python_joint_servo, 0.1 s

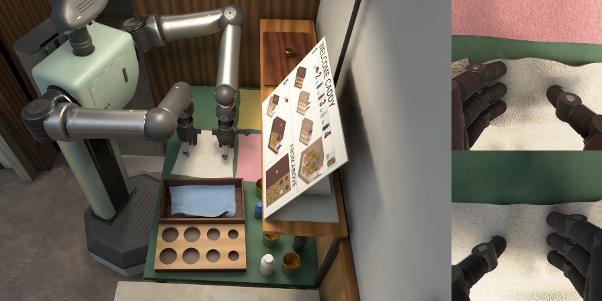R joints 97 -14 -111 103 -65 2 95, 318 129 822, -2 1 -100, -37 93 2, 41, tips 0 -30 145, 23 28 147, 0 28 147, -23 29 147. L joints 104 33 -126 113 -61 1 -82, 463 184 821, -1 1 -100, 37 -93 -2, 40, tips 0 30 145, 23 -29 147, 0 -28 146, -23 -28 146. Torso joints 703. Base. Camera 908 -696 2065, -28 55 -78, 89 45 0
right.servo_j([1.692, -0.246, -1.941, 1.798, -1.140, 0.034, 1.652])
right.gripper.move(0.041)
right.move_thumb(0.000, -0.030, 0.145)
right.move_index(0.023, 0.028, 0.147)
right.move_middle(0.000, 0.028, 0.147)
right.move_ring(-0.023, 0.029, 0.147)
left.servo_j([1.818, 0.581, -2.195, 1.967, -1.062, 0.017, -1.437])
left.gripper.move(0.040)
left.move_thumb(0.000, 0.030, 0.145)
left.move_index(0.023, -0.029, 0.147)
left.move_middle(0.000, -0.028, 0.146)
left.move_ring(-0.023, -0.028, 0.146)
torso.move(0.703)
base.move(0.000, 0.000, 0.000)

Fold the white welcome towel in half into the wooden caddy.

right.servo_j([1.687, -0.248, -1.945, 1.794, -1.137, 0.030, 1.650])
right.move_index(0.023, 0.029, 0.147)
right.move_ring(-0.023, 0.028, 0.147)
left.servo_j([1.814, 0.580, -2.197, 1.963, -1.059, 0.014, -1.439])
left.move_ring(-0.023, -0.029, 0.147)
